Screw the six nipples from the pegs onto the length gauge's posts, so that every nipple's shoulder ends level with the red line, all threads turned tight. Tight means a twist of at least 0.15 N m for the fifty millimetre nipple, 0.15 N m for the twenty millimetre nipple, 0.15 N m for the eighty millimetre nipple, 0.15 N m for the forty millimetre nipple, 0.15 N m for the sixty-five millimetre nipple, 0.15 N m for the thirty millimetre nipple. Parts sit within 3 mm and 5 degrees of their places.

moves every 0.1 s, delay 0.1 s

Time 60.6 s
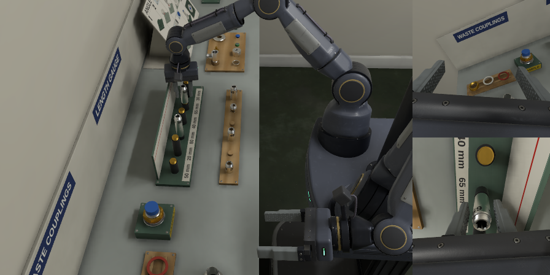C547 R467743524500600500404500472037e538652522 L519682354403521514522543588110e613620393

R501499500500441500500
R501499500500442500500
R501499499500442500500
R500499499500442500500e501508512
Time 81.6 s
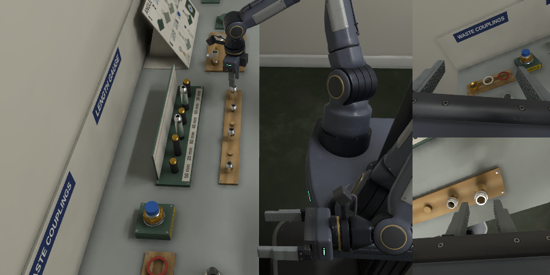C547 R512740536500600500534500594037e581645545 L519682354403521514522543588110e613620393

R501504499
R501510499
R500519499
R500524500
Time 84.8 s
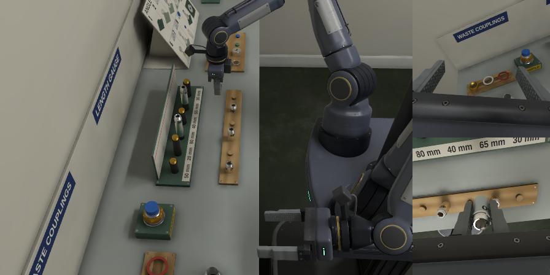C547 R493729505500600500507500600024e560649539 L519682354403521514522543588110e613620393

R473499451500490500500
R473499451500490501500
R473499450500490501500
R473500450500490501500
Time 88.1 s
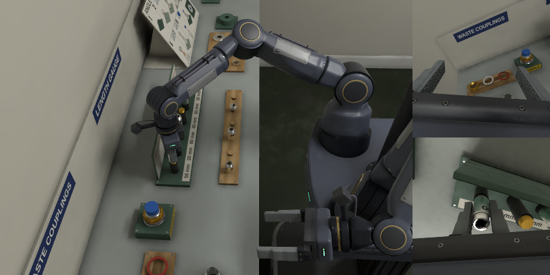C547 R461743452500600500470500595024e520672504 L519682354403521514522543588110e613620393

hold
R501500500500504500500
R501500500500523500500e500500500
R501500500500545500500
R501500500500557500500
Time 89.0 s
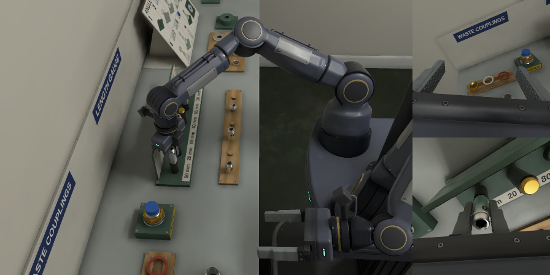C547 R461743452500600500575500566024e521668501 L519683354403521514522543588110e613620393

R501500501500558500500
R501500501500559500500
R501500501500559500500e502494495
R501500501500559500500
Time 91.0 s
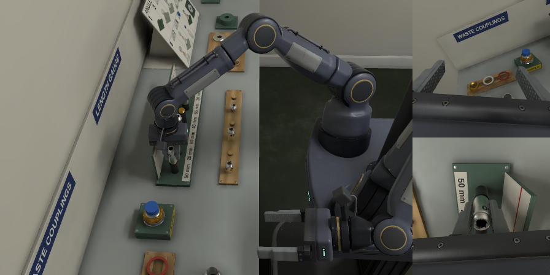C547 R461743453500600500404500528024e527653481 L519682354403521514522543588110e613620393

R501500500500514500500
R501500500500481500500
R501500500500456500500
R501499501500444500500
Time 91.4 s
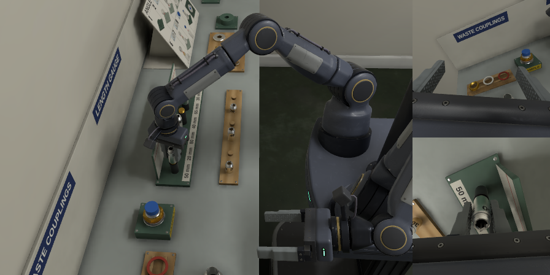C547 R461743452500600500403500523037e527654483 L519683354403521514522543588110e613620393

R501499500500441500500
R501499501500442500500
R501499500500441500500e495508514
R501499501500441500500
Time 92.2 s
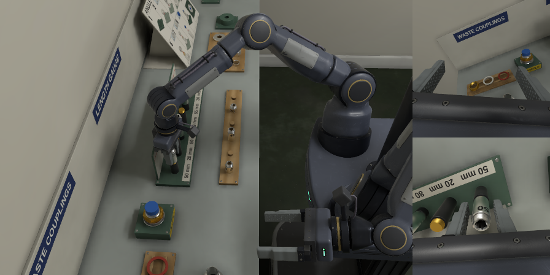C547 R461743452500600500486500401037e524659492 L519682354403521514522543588110e613620393

R501499501500441500500e496510511
R501499500500441500500
R501500501500441500500
R501499500500442500500
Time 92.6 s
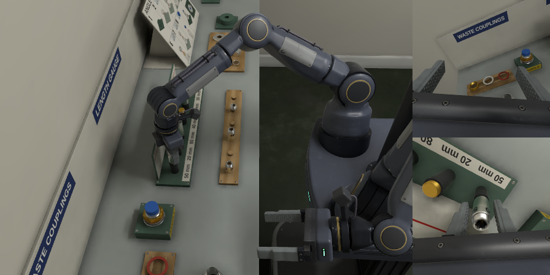C547 R461743452500600500565500424037e523662496 L519683354403521514522543588110e613620393

R501499500500442500500
R500499500500442500500e496511508
R501500501500442500500
R501500500500442500500
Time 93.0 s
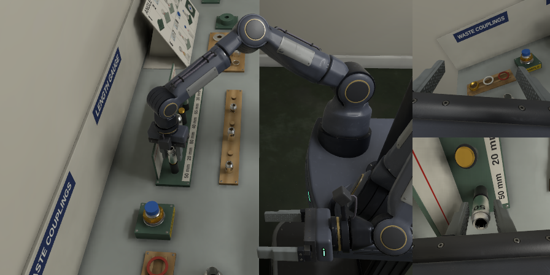C547 R461743452500600500600500497037e521666499 L519682354403521514522543588110e613620393

R501499500500442500500
R501499500500442500500
R501499500500443500500e497510507
R501499500500441500500
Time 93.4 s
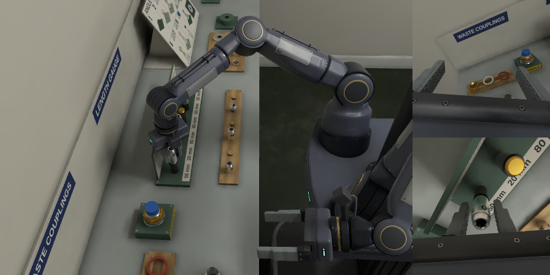C547 R461743452500600500570500572037e520669502 L519682354403521514522543588110e613620393

R501500501500441500500
R501500501500441500500
R501499500500446500480
R501499500500463500500
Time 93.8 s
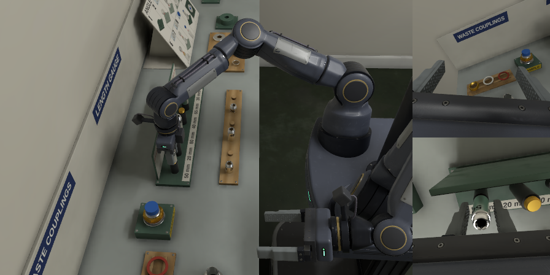C547 R461743453500600500494500600037e519672503 L519682354403521514522543588110e613620393

R501499500499482500500e499505503
hold
hold
hold
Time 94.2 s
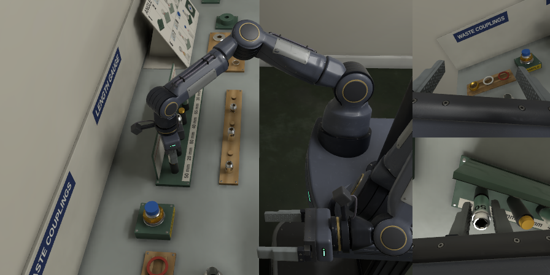C547 R461743453500600500469500595025e519673504 L519682354403521514522543588110e613620393

hold
hold
R501499500500523500500
R501499500500547500500
R501499500501559500500e502494496
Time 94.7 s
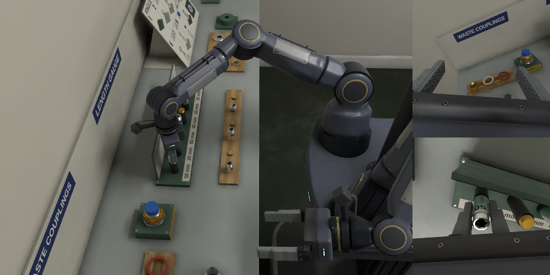C547 R461743452500600500490500600024e520671503 L519682354403521514522543588110e613620393

R501499500501558500500
R501499500500559500500
R501499500500559500500
R501499501501559500500
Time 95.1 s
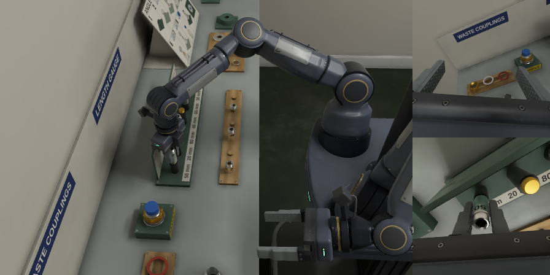C547 R461743452500600500567500574024e521668501 L519682354403521514522543588110e613620393

R501499501500558500500e502493495
R501499501500559500500
R501499501501560500500
R501499501500559500500
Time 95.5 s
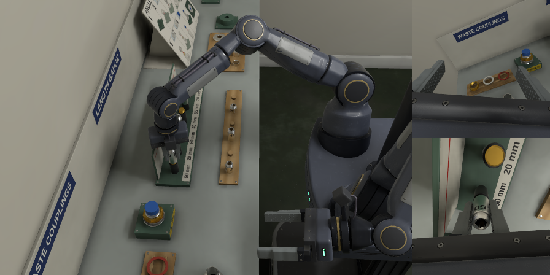C547 R461743452500600500600500500024e522665499 L519683354403521514522543588110e613620393

R501499501500558500500e502494494
R502499501500559500500
R502499501500559500500
R502499501500559499500
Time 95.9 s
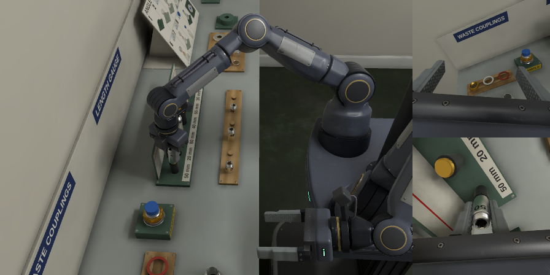C547 R461743452500600500567500426024e523661496 L519683354403521514522543588110e613620393

R502499500500559499500
R502499500500559500500e502494492
R502499500500558500500
R502499500500558500500
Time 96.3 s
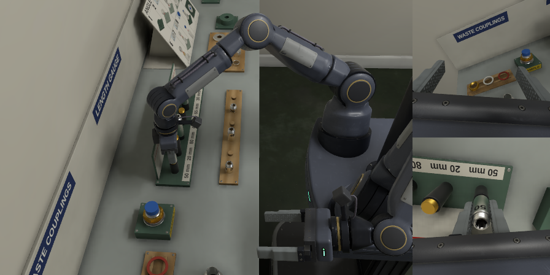C547 R461743452500600500490500400024e524658492 L519682354403521514522543588110e613620393

R502499500500559500500
R502499500500558500500
R502499500500559500500
R502499500500559500500
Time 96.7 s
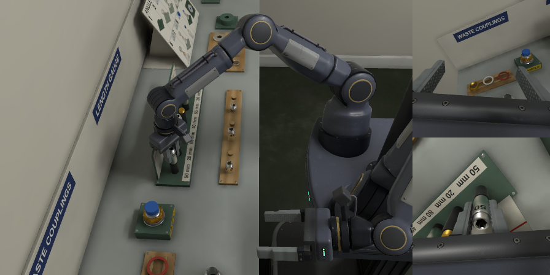C547 R461743453500600500420500440024e525655487 L519683354403521514522543588110e613620393

R502499500500559500500e503496490
R502499500500559500500
R501499499500555500513
R501499499500537500500
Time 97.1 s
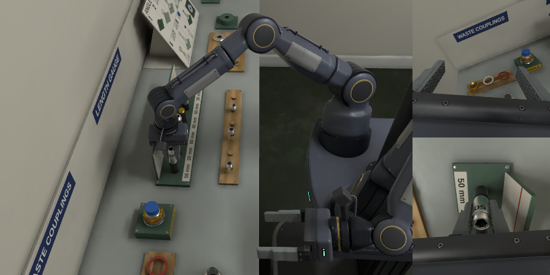C547 R461743453500600500402500519024e527653482 L519683354403521514522543588110e613620393

R501499499500514500500
R501499500500482500500
R501499500500456500500
R501500501500443500500
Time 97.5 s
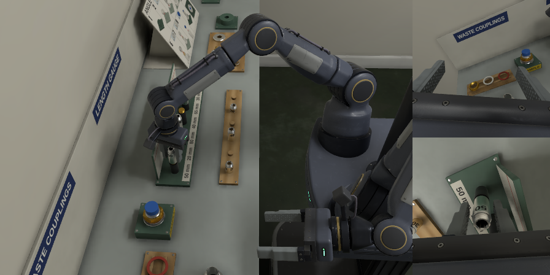C547 R461743452500600500403500523037e527654483 L519683354403521514522543588110e613620393

R501500501500442500500e495507515
R501500501500441500500
R501499501500441500500
R501499500500443500500
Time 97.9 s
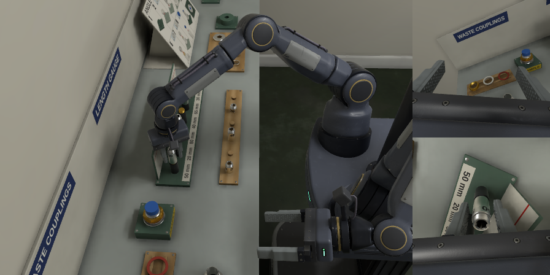C547 R461743452500600500418500443037e525656488 L519682354403521514522543588110e613620393

R501499500500443500500
R501499500500442500500
R501499501500441500500e495510512
R501499500500442500500
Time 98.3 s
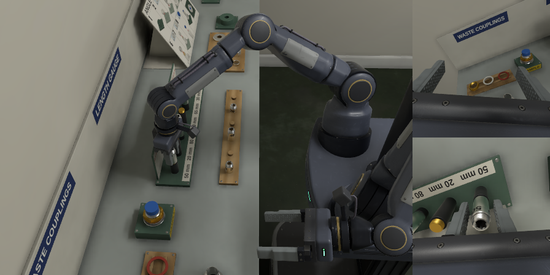C547 R461743452500600500497500400037e524659493 L519683354403521514522543588110e613620393

R500500501500442500500
R501499500500441500500
R501499500500442500500
R501499500500442500500
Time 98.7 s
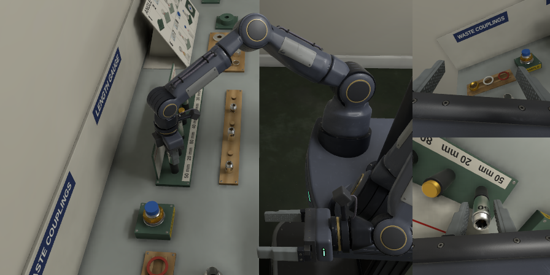C547 R461743452500600500565500424037e522662496 L519682354403521514522543588110e613620393

R501500500500442500500e496511509
R501500500500442500500
R501500501500441500500
R501499500500441500500
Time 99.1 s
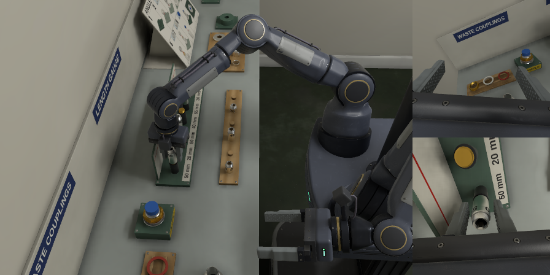C547 R461743452500600500600500497037e521666499 L519683354403521514522543588110e613620393

R501499500500442500500
R501499500500442500500e497510506
R501499500500442500500
R501500500500442500500
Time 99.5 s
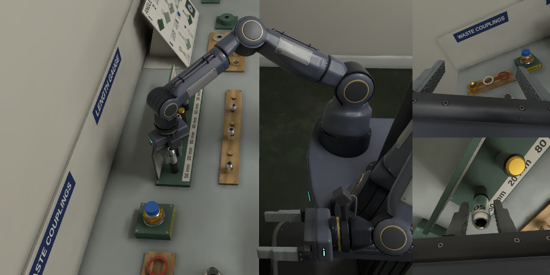C547 R461743452500600500569500573037e520670502 L519683354403521514522543588110e613620393

R501499500500443500500
R501499501500441500500e497511506
R501499501500446500480
R501500500500464500500
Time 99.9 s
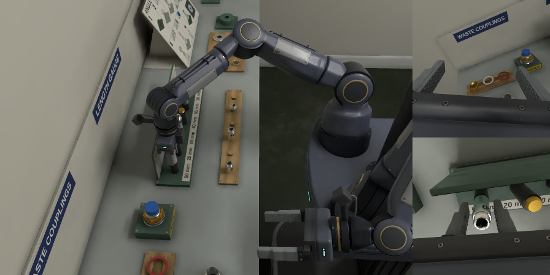C547 R461743452500600500494500600037e519673504 L519682354403521514522543588110e613620393

R501499499499482500500
hold
hold
R501499500500500500500
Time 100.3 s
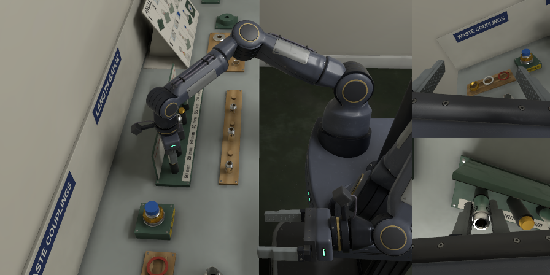C547 R461743453500600500470500595024e519674504 L519682354403521514522543588110e613620393

R501499500500500500492
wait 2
R501499500500523500500
R501500500500547500500
R501500500500557500500
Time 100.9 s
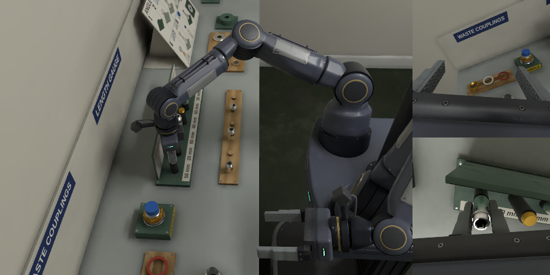C547 R461743452500600500501500600024e520672503 L519682354403521514522543588110e613620393

R501500500500558500500e501494496
R501500500500558500500
R501500500500559500500
R501500500500558500500
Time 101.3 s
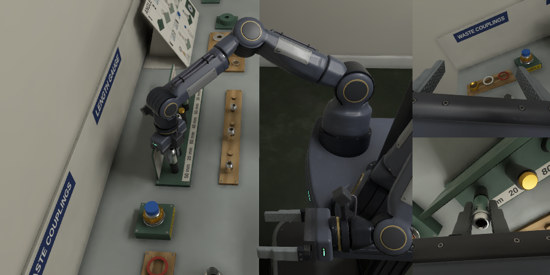C547 R461743452500600500575500567024e520668501 L519682354403521514522543588110e613620393

R501500500500558500500e502494495
R501500500500559500500
R501500500500559500500
R501500500500558500500
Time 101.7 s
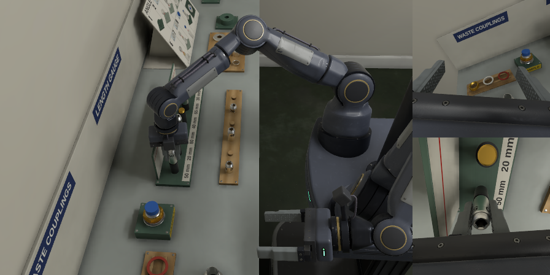C547 R461743452500600500599500489024e521665499 L519683354403521514522543588110e613620393

R501500500500558500500e502494493
R501500500500558500500
R501500500500558500500
R502500500500559500500
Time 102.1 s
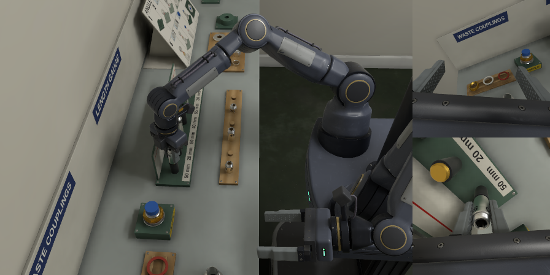C547 R461743452500600500559500420024e523662496 L519682354403521514522543588110e613620393

R502500500500559500500e502494492
R502500500500559500500
R502500500500558500500
R502500500500559500500
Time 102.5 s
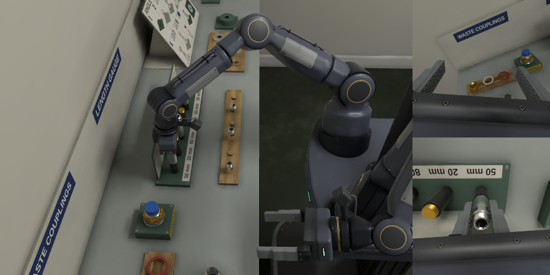C547 R461743452500600500480500402024e524659492 L519682354403521514522543588110e613620393

R502500500500559500500
R502500500500558500500e502495491
R502500500500558500500
R501499500500559500500
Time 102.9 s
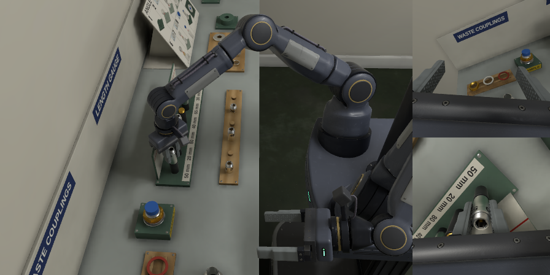C547 R461743453500600500414500450024e525656488 L519682354403521514522543588110e613620393

R501499499500558500500
R501500499500557500500
R501500499500555500513
R501499500500537500500
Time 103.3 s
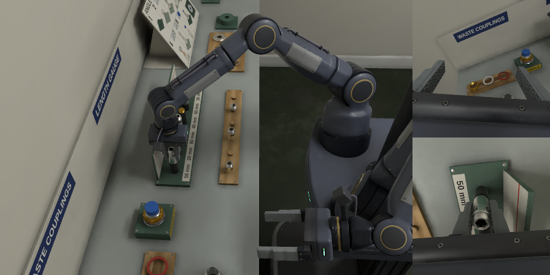C547 R461744453500600500404500529024e527654482 L519682354403521514522543588110e613620393

R501499500500513500500
R501499500500482500500
R501499500500456500500e496505513
R501500501500444500500
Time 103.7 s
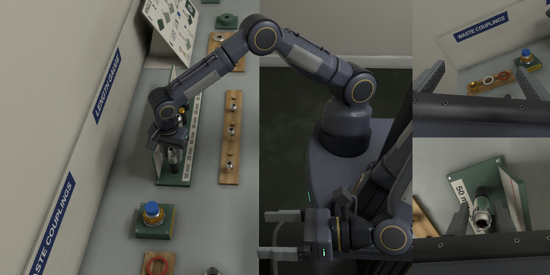C547 R461743452500600500401500514037e526654483 L519682354403521514522543588110e613620393

R501500501500441500500
R501500500500442500500
R501499501500442500500
R501499501500441500500
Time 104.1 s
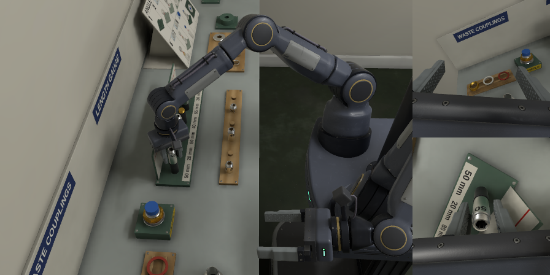C547 R461744452500600500424500435037e525656488 L519682354403521514522543588110e613620393

R501499501500441500500e495509513
R501499500500441500500
R501499500500443500500
R501499500500441500500
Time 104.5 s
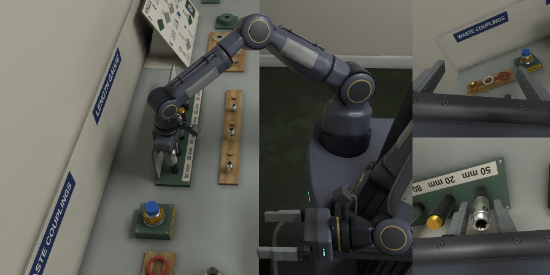C547 R461743452500600500497500400037e524659493 L519682354403521514522543588110e613620393

R501500500500442500500
R501500501500442500500e495511510
R501500500500441500500
R500499500500442500500
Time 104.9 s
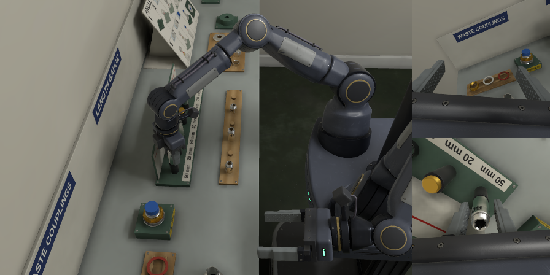C547 R461744452500600500578500438037e522663497 L519682354403521514522543588110e613620393

R501499500500441500500
R501499501500441500500
R501500500500441500500
R501499500500441500500e496511507
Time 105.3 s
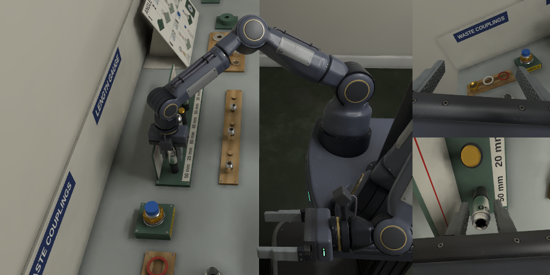C547 R461744452500600500600500508037e521666499 L519682354403521514522543588110e613620393

R501499500500442500500
R501499501500442500500
R501500500500441500500
R501499500500441500500e498510506
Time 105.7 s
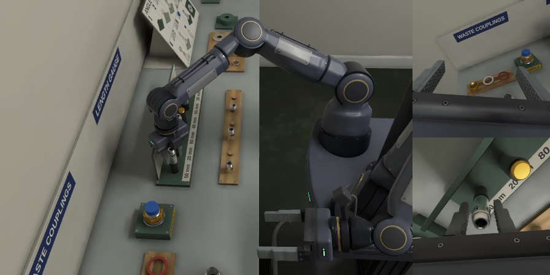C547 R461744452500600500562500579037e520670502 L519682354403521514522543588110e613620393

R501499500500441500500
R501500501500442500500
R501500500500445500480
R501499500499462500500
